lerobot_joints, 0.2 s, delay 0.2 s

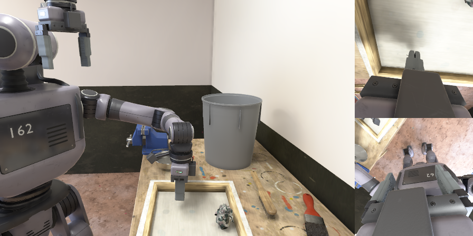R joints 155 -2 -100 62 154 -110 70, 278 27 460, 0 0 -100, 0 -100 0, 94. L joints 72 39 -70 91 -103 99 -105, 483 222 50, -2 0 -100, 45 -89 0, 1. Torso joints 389. Camera 842 -364 494, -51 82 -27, 85 53 0
{"right_j1.pos": 154.7, "right_j2.pos": -2.3, "right_j3.pos": -99.6, "right_j4.pos": 61.7, "right_j5.pos": 153.9, "right_j6.pos": -109.5, "right_j7.pos": 70.2, "right_grip.pos": 100, "left_j1.pos": 71.8, "left_j2.pos": 38.9, "left_j3.pos": -69.5, "left_j4.pos": 90.9, "left_j5.pos": -103.1, "left_j6.pos": 99.3, "left_j7.pos": -104.6, "left_grip.pos": 1, "t1.pos": 388.8}

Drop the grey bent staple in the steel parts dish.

{"right_j1.pos": 154.7, "right_j2.pos": -2.3, "right_j3.pos": -99.6, "right_j4.pos": 61.7, "right_j5.pos": 153.9, "right_j6.pos": -109.5, "right_j7.pos": 70.2, "right_grip.pos": 100, "left_j1.pos": 72.6, "left_j2.pos": 39.4, "left_j3.pos": -69.0, "left_j4.pos": 91.6, "left_j5.pos": -102.3, "left_j6.pos": 100.3, "left_j7.pos": -104.3, "left_grip.pos": 0, "t1.pos": 388.9}
